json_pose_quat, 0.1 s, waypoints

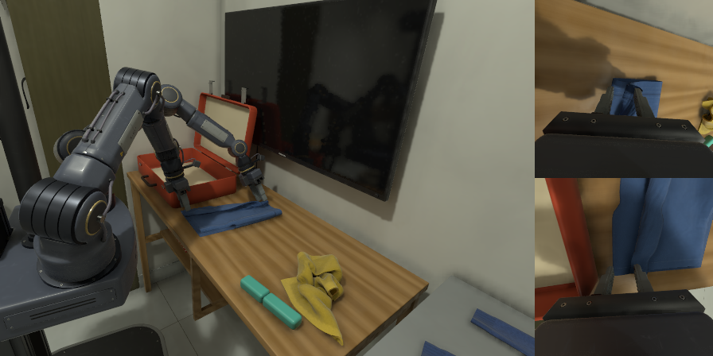R 371 193 36, 22 -6 -97, 12 -99 9, 36. L 668 145 37, 33 -37 -87, 10 -90 42, 36. Base. Camera 157 -807 581, 45 80 -39, 88 -47 6
{"right": {"position": [0.371, 0.193, 0.036], "rotation": [0.039, 0.991, 0.067, 0.108], "gripper": 0.036}, "left": {"position": [0.668, 0.145, 0.037], "rotation": [0.207, 0.962, 0.086, 0.155], "gripper": 0.036}, "base": [0.000, 0.000, 0.000]}

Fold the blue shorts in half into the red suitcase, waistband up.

{"right": {"position": [0.368, 0.207, 0.035], "rotation": [0.036, 0.991, 0.065, 0.107]}, "left": {"position": [0.663, 0.168, 0.031], "rotation": [0.205, 0.963, 0.084, 0.156]}}
